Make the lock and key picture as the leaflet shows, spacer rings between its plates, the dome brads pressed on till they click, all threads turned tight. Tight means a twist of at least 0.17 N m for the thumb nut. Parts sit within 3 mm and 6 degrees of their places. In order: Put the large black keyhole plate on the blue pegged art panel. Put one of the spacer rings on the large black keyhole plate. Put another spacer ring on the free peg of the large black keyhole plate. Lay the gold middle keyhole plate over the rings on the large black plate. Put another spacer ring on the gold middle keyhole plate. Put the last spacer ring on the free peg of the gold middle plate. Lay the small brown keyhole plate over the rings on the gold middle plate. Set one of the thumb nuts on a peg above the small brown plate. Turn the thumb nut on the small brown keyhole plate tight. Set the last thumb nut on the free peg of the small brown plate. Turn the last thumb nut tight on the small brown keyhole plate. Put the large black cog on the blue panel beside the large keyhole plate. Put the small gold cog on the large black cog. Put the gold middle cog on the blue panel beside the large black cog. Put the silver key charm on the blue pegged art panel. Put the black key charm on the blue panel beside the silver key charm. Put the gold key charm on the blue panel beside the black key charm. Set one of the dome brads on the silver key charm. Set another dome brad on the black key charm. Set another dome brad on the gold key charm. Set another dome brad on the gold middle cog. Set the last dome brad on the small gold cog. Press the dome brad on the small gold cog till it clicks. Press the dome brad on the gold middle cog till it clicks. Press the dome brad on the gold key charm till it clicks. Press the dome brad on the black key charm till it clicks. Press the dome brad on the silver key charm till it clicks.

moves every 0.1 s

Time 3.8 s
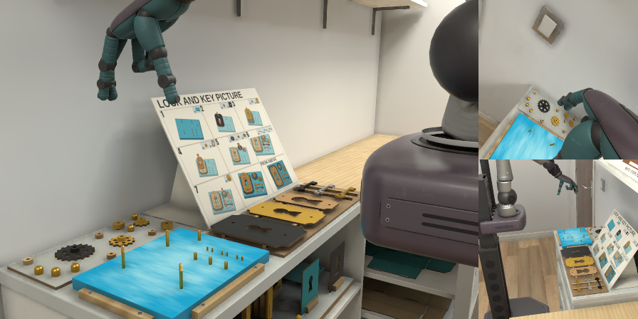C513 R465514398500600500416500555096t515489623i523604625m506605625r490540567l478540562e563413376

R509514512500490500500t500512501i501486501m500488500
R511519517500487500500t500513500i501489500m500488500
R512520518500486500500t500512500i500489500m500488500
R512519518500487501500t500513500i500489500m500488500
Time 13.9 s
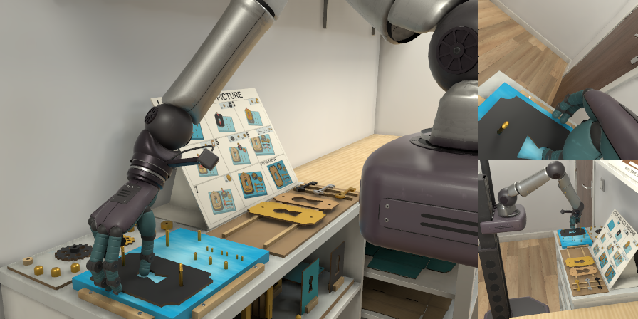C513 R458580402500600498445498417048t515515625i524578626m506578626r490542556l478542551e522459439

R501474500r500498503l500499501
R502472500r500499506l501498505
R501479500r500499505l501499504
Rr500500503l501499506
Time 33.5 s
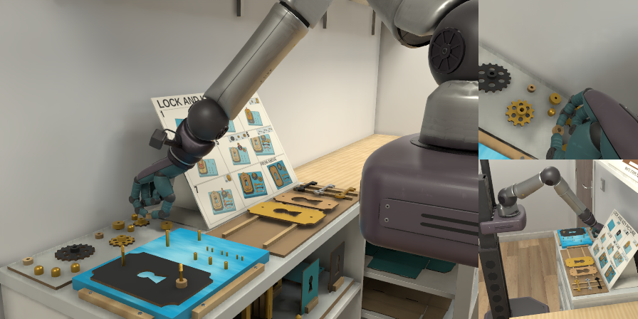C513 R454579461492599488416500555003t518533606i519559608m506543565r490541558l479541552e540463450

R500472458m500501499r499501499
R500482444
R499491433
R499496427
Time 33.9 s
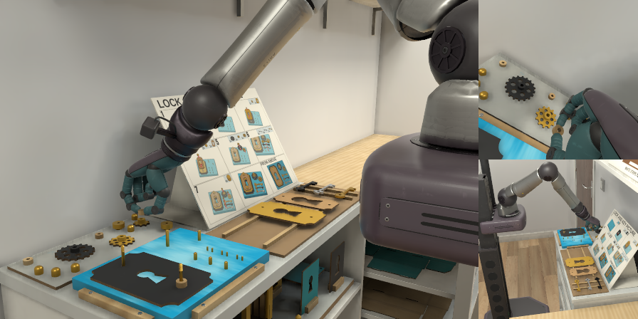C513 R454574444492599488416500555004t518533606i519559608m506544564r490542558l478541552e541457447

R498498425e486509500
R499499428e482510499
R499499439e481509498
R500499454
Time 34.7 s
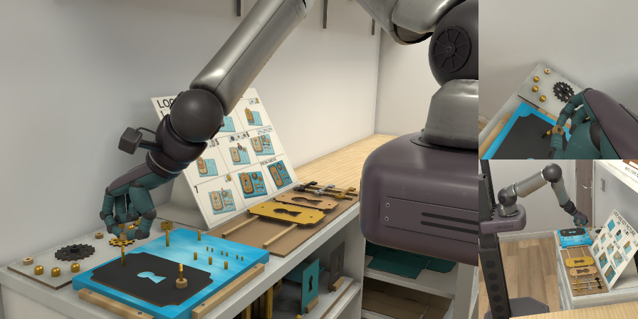C513 R453574417492599488416500555004t518533606i519559608m506544564r490542558l478541552e534461446

hold
hold
R500502498503500501500
R499504497505500502500
R498505495506500502500
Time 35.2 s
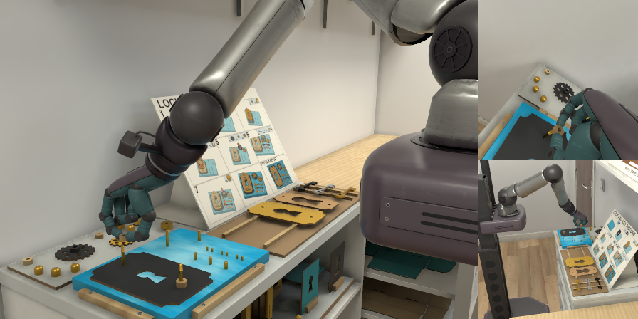C513 R453574417492599490416498555004t518533606i519559608m506544564r490542558l478541552e533461447

R498505496505500502500
R499505497504500502500
R500507499
R501511499
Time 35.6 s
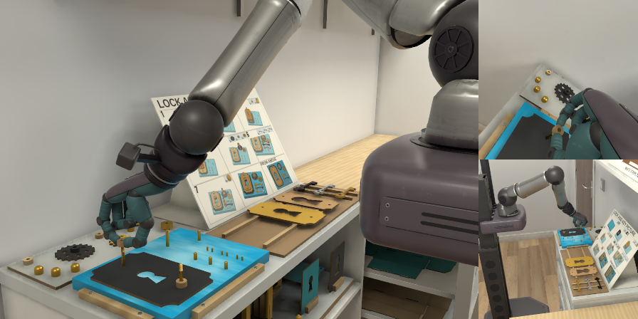C513 R452576416490599495416494555004t518533606i519559608m506544564r490542558l478541552e530464447

R501517500
R501521500e494522507
R501522499t500501500e494523507
R501517499t500501500i500499499e495519505
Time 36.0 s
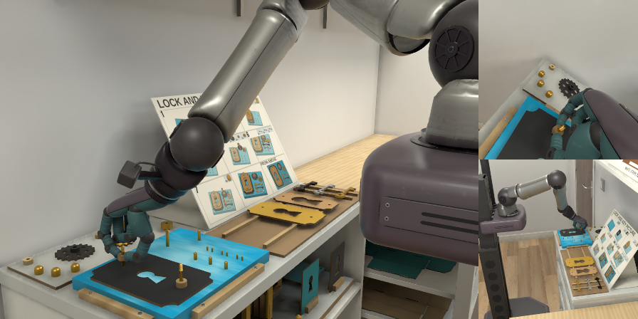C513 R452583416489599495416494555004t518533606i519559608m506544564r490542558l478541552e528470449

Rt500499500i500501500e497512503
R501504500t500497500i500503500
Rt500496501i500503500
Rt500497500
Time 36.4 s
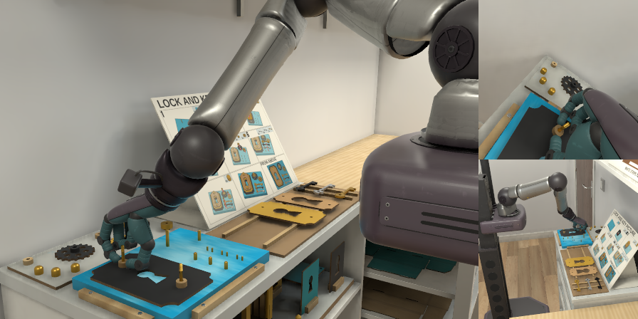C513 R452584416489599495416494555008t518530607i518562608m506544564r490542558l478541552e528473449

Rt500500499i500502500m500499504r500500502l500500502
hold
Ri499501500m500499505r500500503l500500503
R501498500t499500500m500500505r500500503l500500503
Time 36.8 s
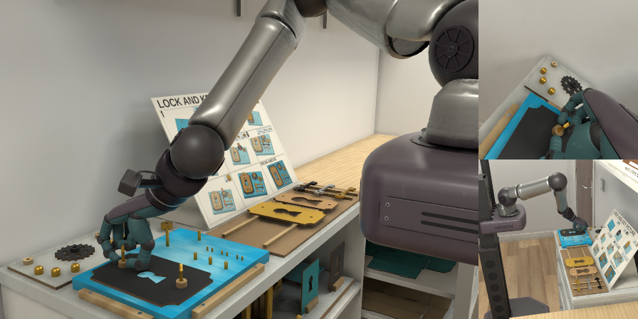C513 R452584416489599495416494555008t518530606i518564608m506543569r490542560l478541555e528473449

R501493500m500500505r500501503l500500502
R501485500r500500502l500500502
R501475500m500500502r500500502
R503468501500499500500t500494500i500506499
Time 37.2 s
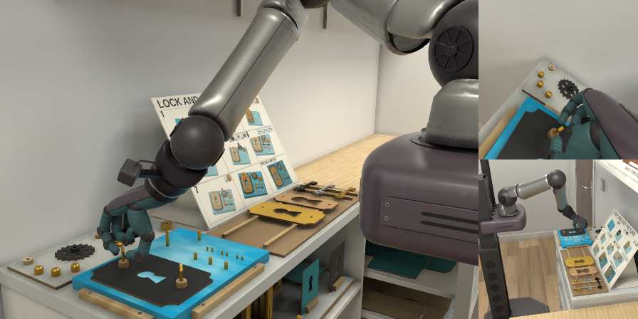C513 R452581416489599495416494555009t517530606i517564608m506543573r490542563l478540557e529470449

R506468504500497499500t498483505i498517503r500500502l501500501e517467492
R511473509500493499500t498482513i497524516
R519482517500489499500t498476517i498530516r500499501
R527490524501484499500t500474512r500499501l500499501
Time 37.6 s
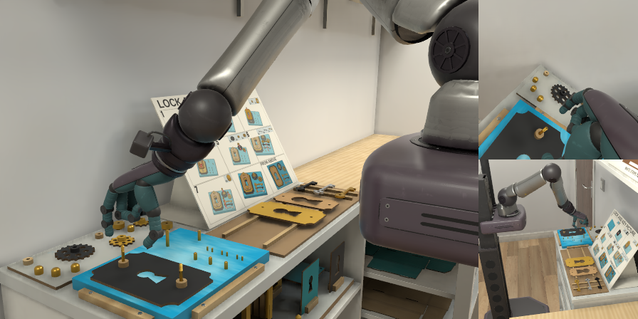C513 R456572420491599495412494548051t515505622i514597625m506543574r490541565l479540558e535460447

R534495532501479499500
R540498537501475499500t500491500i501504499r500499501
R543499540501473499500t499497499
R545499541501473499500l501500501
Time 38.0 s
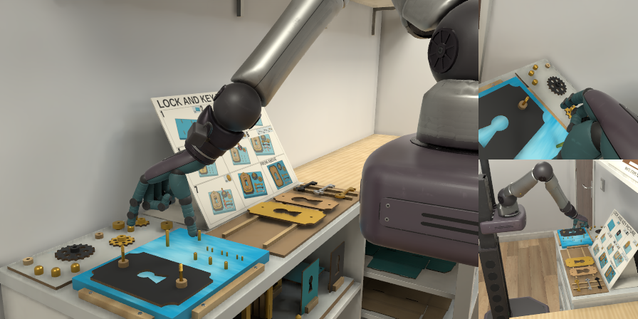C513 R467571431493600494403495524068t515490624i515604624m506543574r490540566l478539559e551455449

R545499541501472499500
R545500541501472499500
R545500542501472499500
R546500542501473499500e536503502
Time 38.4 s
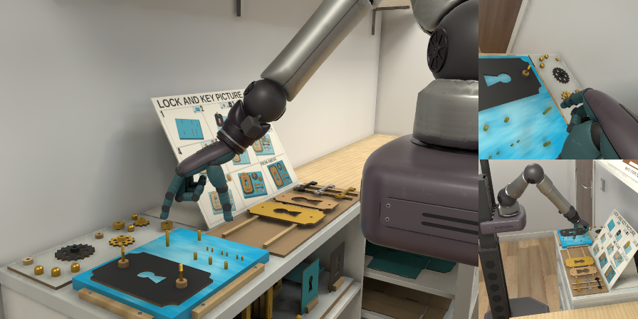C513 R481571444496600494400495493069t515490623i516604624m506543574r490540566l479539560e566454450

R546500541502473499500e531505501
R545499541502472499500
R544499540502472500500
R545499541502472500500
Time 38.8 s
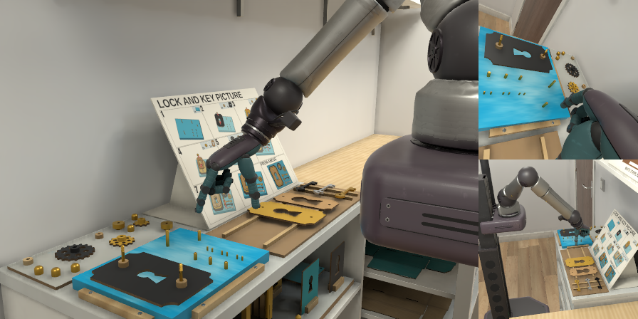C513 R495571457498600496407496464069t515490623i516604624m506543574r490540566l479539560e576456451

R545500541501472500500
R545500540501472499500
R545500540502473499500
R545500540502473500500
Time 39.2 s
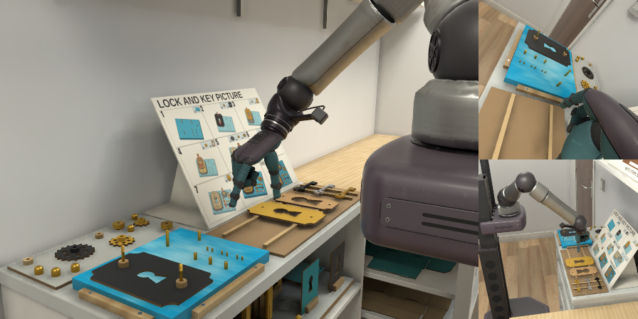C513 R509571470499600497422497438069t515490623i516604624m506543574r490540566l479539560e581461453

R543502538502474500500
R540506535501476500500
R532512528501480500500
R524518521501484500500
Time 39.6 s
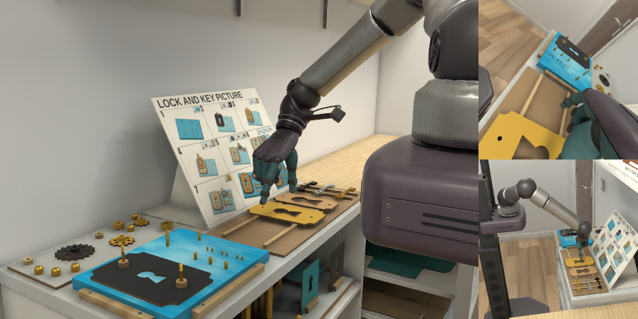C513 R521574481499600498440498420069t515490623i516604624m506543574r490540566l479539560e583468455

R515521513
R509520507501494499500
R504514503
R502507500
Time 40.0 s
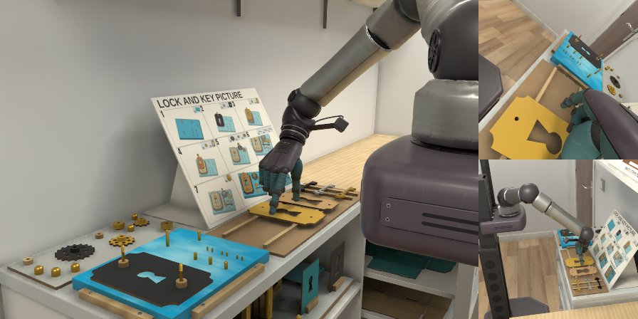C513 R524580484499600499445499416069t515490623i516604624m506543574r490540566l479539560e582474458

R501502499500500500500
hold
hold
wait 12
R500505498
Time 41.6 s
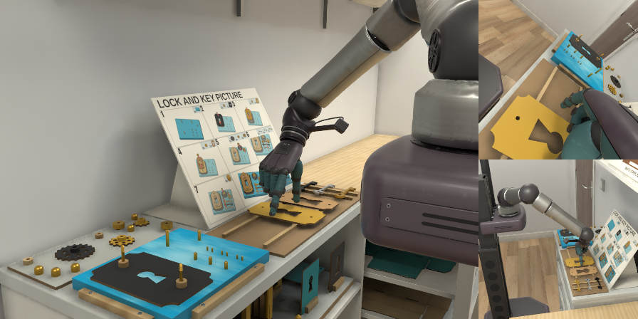C513 R524580484499600499445498416069t515490623i516604624m506543574r490540566l479539560e582475458

R500510498
R500513498
R500512499
hold
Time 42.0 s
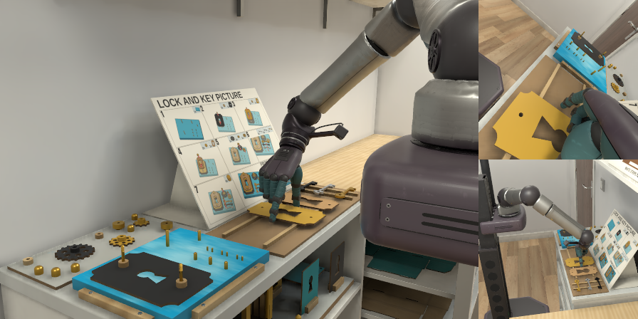C513 R524584484499600499445498416069t515489623i516604624m506543574r490540566l479539560e581477459

R501504498
hold
Rt500509501i499491501
Ri499490501
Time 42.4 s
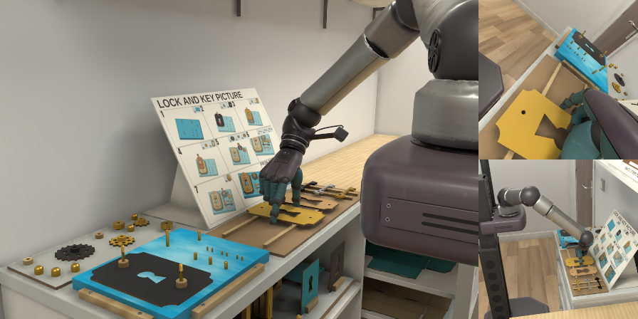C513 R524585484499600499445498416063t515494624i515599625m506543574r490540566l479539560e581478459

Rt500508501
R500499499t500507502i500493502r500500499l500500499
Rt500513502i501487502m500500498r500500497l500500497
Rt500516502i501484502m500500497
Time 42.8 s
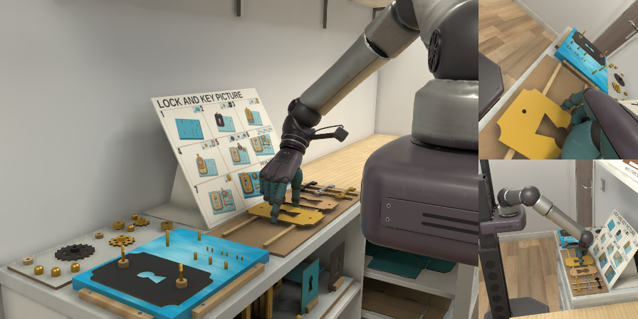C513 R524585484499600499445498416060t515495624i515597625m506543573r490540564l479539558e581478459

Rt500519502i501481502m500500497r500500497l501500497
Rt501520502i501481502m500500497r500500497l501501498
Rm500500497l501501498
Rm500500497r500500497l500500498
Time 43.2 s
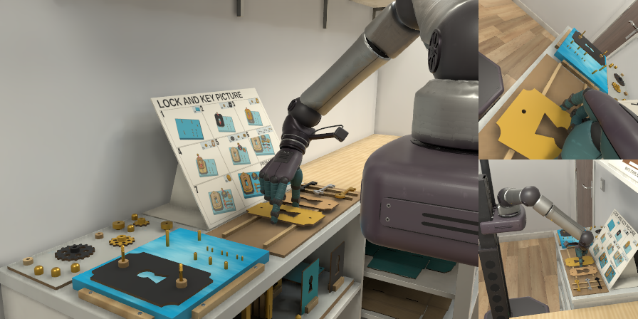C513 R524585484499600499445498416060t515495624i515597625m506543569r490540561l479540555e581478459

Rm500500497l500500498
R500499498m500500497r500501497l500500498
R500494498
R499489498m500501497r500501498l500501498
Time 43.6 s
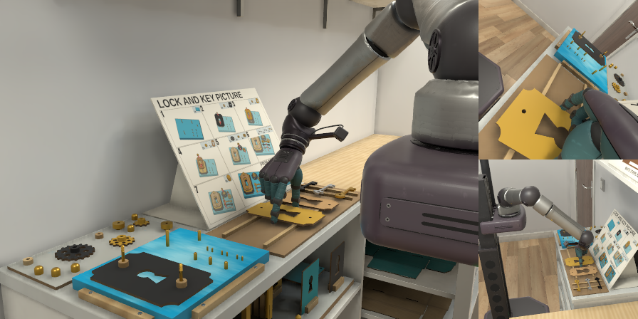C513 R524584484499600499445498416060t515496624i515597625m506543565r490541558l479540553e581477459

R496484494
R491482487
R480484473t500519502i500480502m500501499r500501499l500501499
R469488458
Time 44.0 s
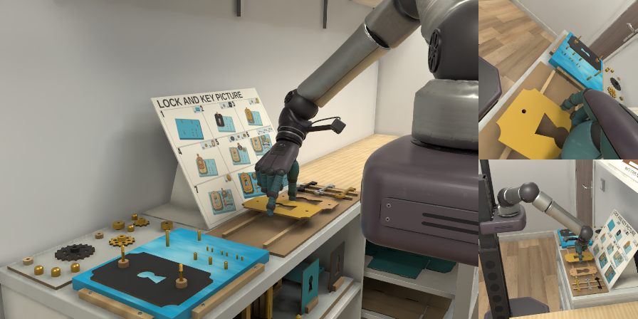C513 R520579479499600499445498416060t515495624i515597625m506545563r490541557l478542551e581473458

R459490446
R454491438r499501499
R452491435
R452491433
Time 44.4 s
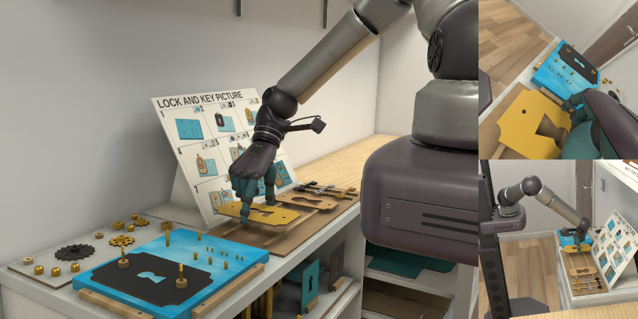C513 R506577461500600499445499416061t515495624i515597625m506545563r490542556l478542551e575466456

R451491433
R451491433
R451491433
R451491433
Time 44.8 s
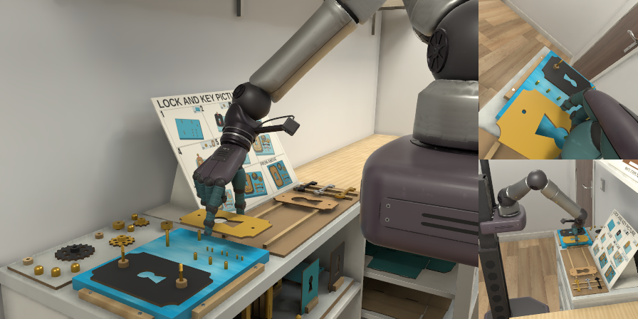C513 R490574441500600499445499416061t515495624i515597625m506545563r489542556l478542551e565462454

R451491433
R451491433
R452491434
R454493437
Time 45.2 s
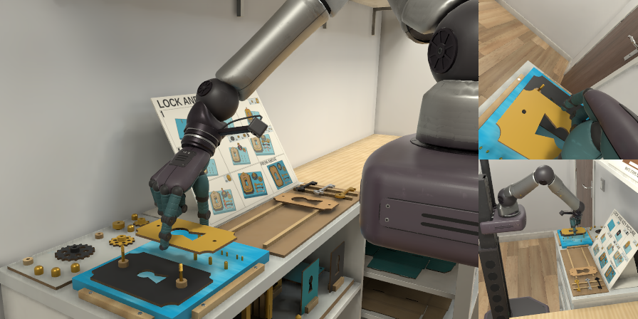C513 R474572420500600499445499416061t515495624i515597625m506545563r489542556l478542551e551459451

R462497448
R472501461
R484503476
hold
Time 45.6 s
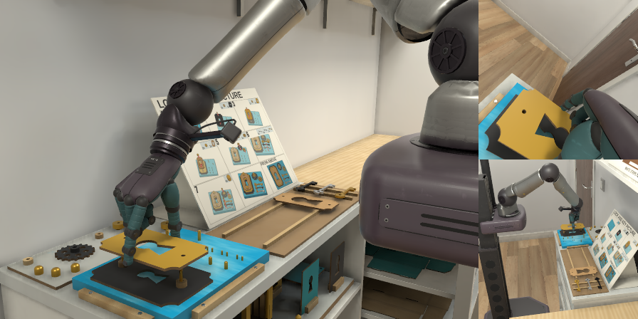C513 R465572408500600499445499416061t515495624i515597625m506545563r490542556l478542551e539459448

hold
hold
hold
R500501500500499500500
R499503500
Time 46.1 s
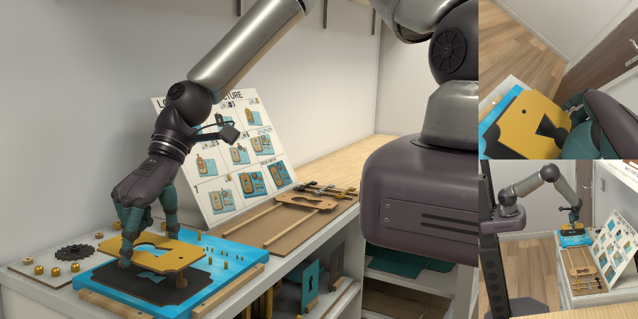C513 R465572407499600499445499416061t515495624i515597625m506545563r489542556l478542551e539459448

R499505500
R500506500500499500500
R501509500
R501513500
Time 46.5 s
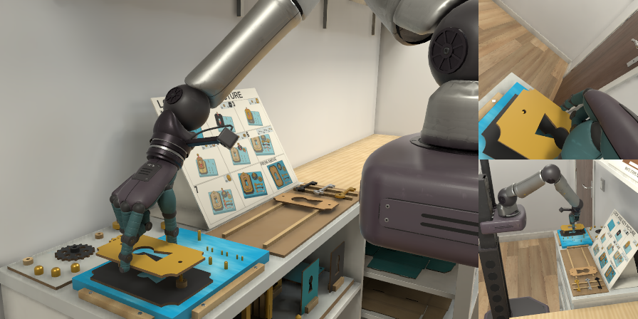C513 R465574407500600499446499416061t515495624i515597625m506545563r489542556l478542551e537461448

R501516499
R501517499t499515502i501486502
R501513499t500505501i500495501
Rt500499500i500501500
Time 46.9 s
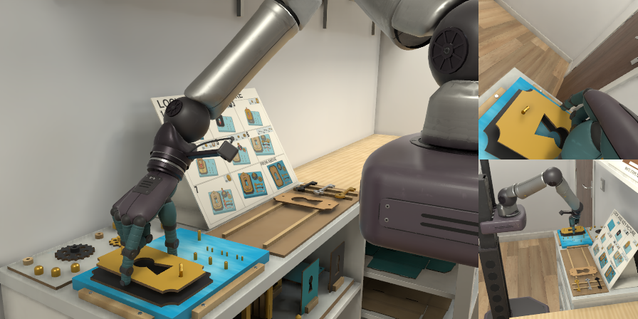C513 R465579407500600499446499416062t514495624i515597625m506545563r490542556l478542551e536465450

R501503500t501497500i500503500
Rt500496499i500504499
Rt500494498i500507498m500499505r500500503l501498503
Rt500496499i500505499m500499506r500499504l500499503
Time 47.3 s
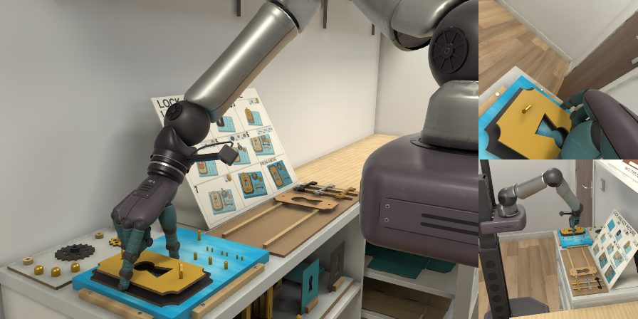C513 R465580407500600499446499416069t515490623i515602624m506545564r490542557l478542551e536465450

Rt500498500m500500506r500498507l501498505
Rm500500506r500500504l500499503
Rm500499505r500500504
R501495499m500499504l500500502
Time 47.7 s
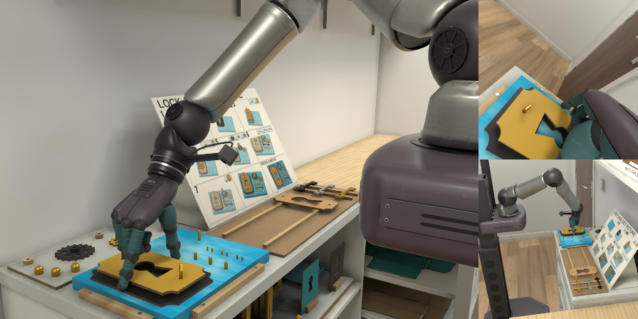C513 R465580408500600499446499416071t515488623i515604624m506544572r490541563l478540556e536465450

R501491500r500500502
R500486500r500500502
R499483502501501501500t500510501i500495501r500499502l501499502
R497484504t500516500i500488501
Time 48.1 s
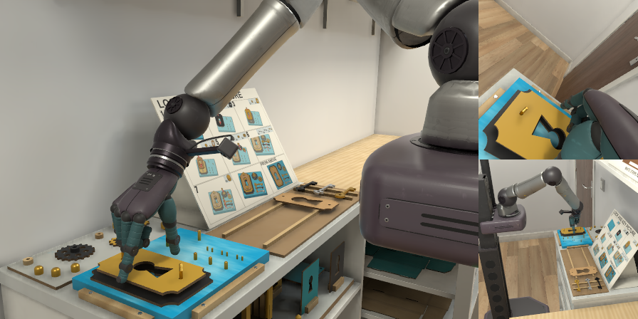C513 R464578408499600499446499416070t515489623i515603624m506543574r490541565l478540558e537463449

R495486507502502502500t500515498i500489500
R492491512502503503500t500511493i500493499
R489494517503505505500t501512485i500491488
R486497522504506506500t501510485i501488482
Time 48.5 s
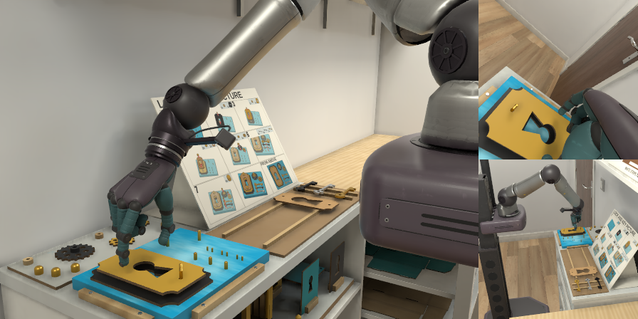C513 R462574411497600501444499417040t515510617i515587623m506543574r490540566l479539559e538461448

R483498526505508507500t501511490i501490484
R480499530506508508500t501510496i502491493
R478499531507509508500i501490499
R478500532507509508500t500503500i500495500
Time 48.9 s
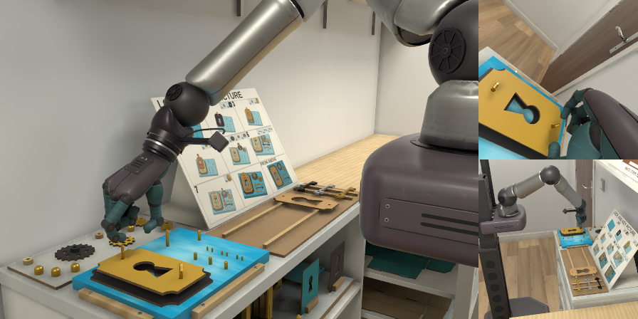C513 R456573420489599507437499422020t517523607i517572608m506543574r490540566l479539559e540462449

R478500532507509508500i501495500
R478500532507509508500i501496500
R478500532508509508500t500501500
R477500532508509507500t501504500
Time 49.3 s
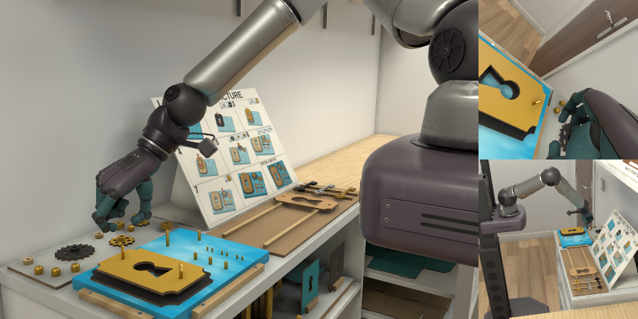C513 R448573431482597516430499429016t517524607i518566608m506543574r490540566l479539559e539463450

R477499532509509507500t500501499i500498499
R477499532509509507500t500504498i500496498m500500499r500500498l500501499
R477499532509509507500t500500499i500499499m500501500r500500499l500501500
R478500532508509507500t500503499i500497499m500500498r500500498l500500499
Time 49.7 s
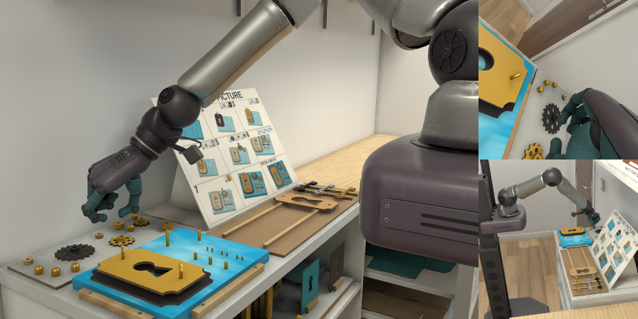C513 R441573440478594526424500435011t517527606i518564607m506543574r490540565l479539559e537465450

R478501531508509507500t501500501i500503501m500500501r500500501l500500501
R480504528508508506500
R482507525507507505500
R485511520506506504500
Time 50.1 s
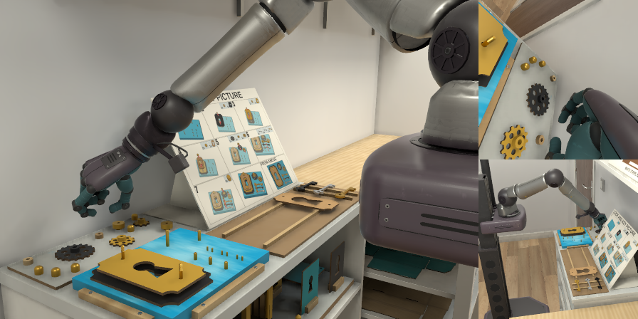C513 R434574451474589537418500443012t518528606i518566608m506543574r490540566l478539559e533467450

R488515515505505503500
R492518512
R495520508503502502500
R497518504502501501500
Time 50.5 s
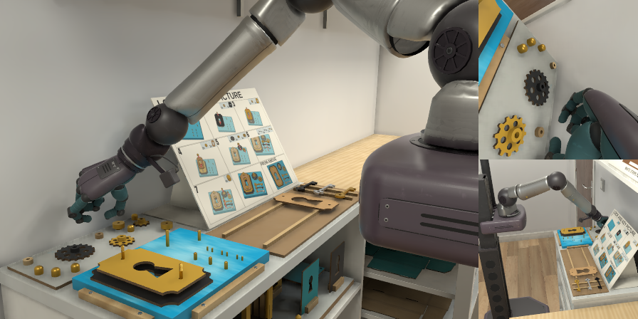C513 R430580456474587541415500447012t518528606i518566608m506543574r490540566l478539560e530472450

R499514502
R500508501
hold
hold
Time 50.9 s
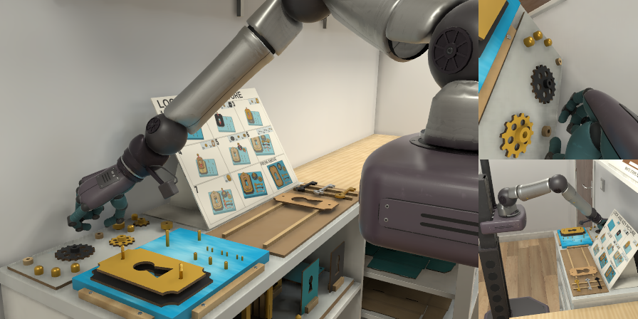C513 R429583456474587543415500447012t518528606i518566608m506543574r490540566l478539560e529475451

hold
hold
R501504499
R502509499
R502513499
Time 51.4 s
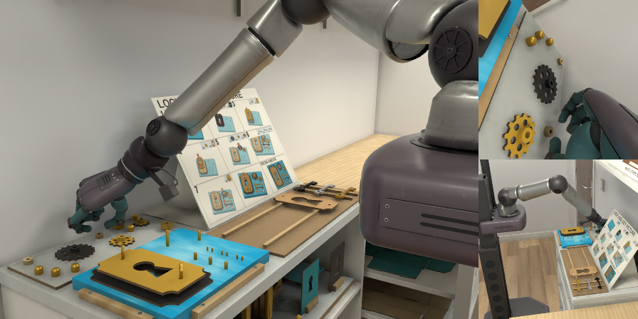C513 R430585456474587543415500447012t518528606i518566608m506543574r490540566l478539560e528476451

R501513500t500505500i500495500
R501509500
R501505500i500495500
Ri501495500
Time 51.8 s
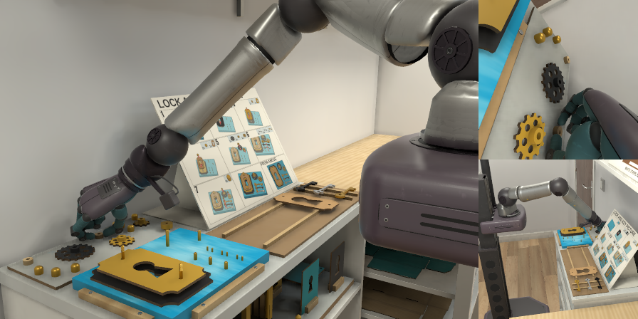C513 R430588456474587542415500447006t518532606i518562608m506543574r490540566l478539560e528479452

R501501500t500501500i501495500
Rt500502500i501495500
Rt500499499i500499499
Rt500502498i500498498m500500498r500500498l501500498
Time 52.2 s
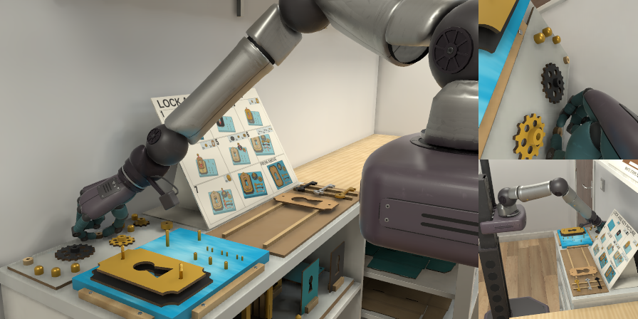C513 R430588456474587543415500447004t518532607i519559608m506543574r490540566l478539560e528480452

Ri500497498m500500497r500500497
R501499500t500504499m500500497l501500497
R501495499m500500497r500500497
R501489499i501496499m500500497r500500497l501500498
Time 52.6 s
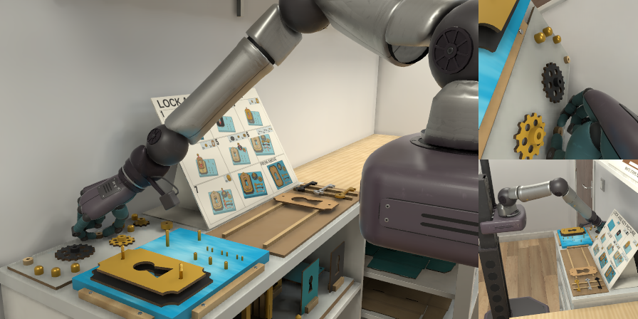C513 R430588456474587543415500447004t518533606i518559607m507543571r490540563l479539557e528479452

R502476498t500502499m500500497l500500498
R504465496t500501499i500498499m500500497r500501498l500501498
R510461489500501500500
R518463480
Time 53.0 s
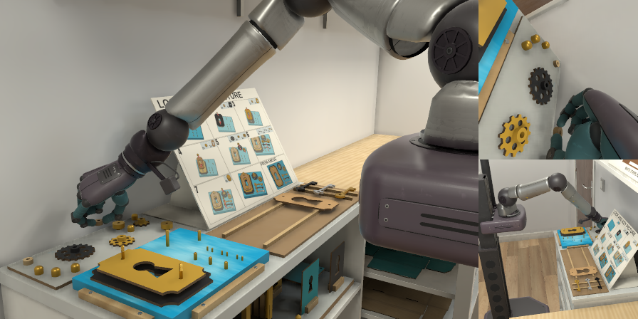C513 R431579455474586543415500447004t518533606i518559608m507544567r490541560l479540554e530471450

R529473467500502500500m500500501r500501500
R538483455500502500500e513465488
R546492446500502500500
R550497442500503500500
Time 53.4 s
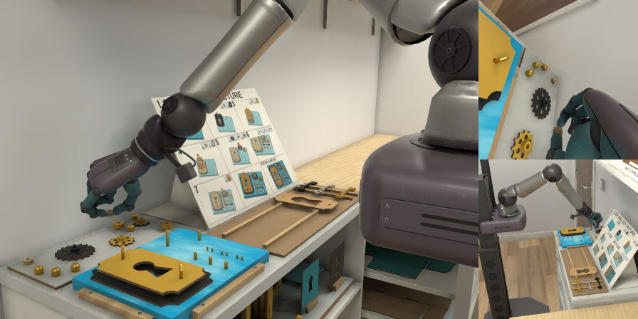C513 R439573445474586543414500449004t518533606i518559608m507543568r490541560l479540554e534460446

R552499441
R552500441500503500500t501502499i501496499
R552500440500503500500t501503499m500501499r500500499e498485489
R552500440500503499500t500503498i501495498m500501498l500500499e494489490
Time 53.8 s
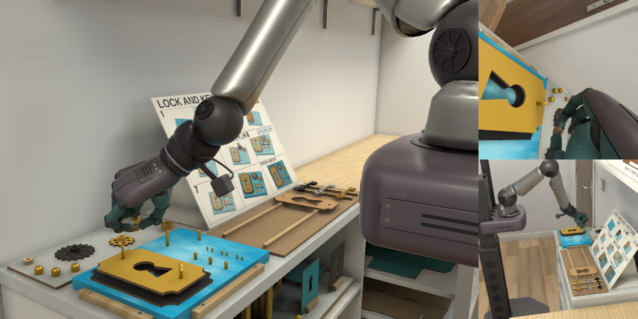C513 R454572427475586544413500451004t518533606i518559608m507543568r490541560l479540554e535453442

R551499441500503499500t500504498r500501498
R548499444m500500498l500501499
R541499453500502500500l500501499
R531499465r500500499
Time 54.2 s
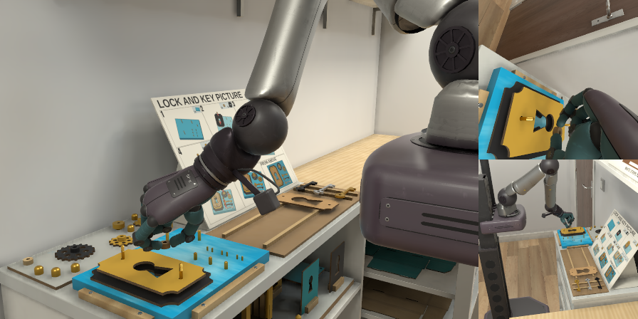C513 R471572407477587544411500454004t518533607i518559608m507544565r490542558l478541553e531452439

R520500479
R511500489
Rt500503498
Ri500496499m500500501r500500501l501499501
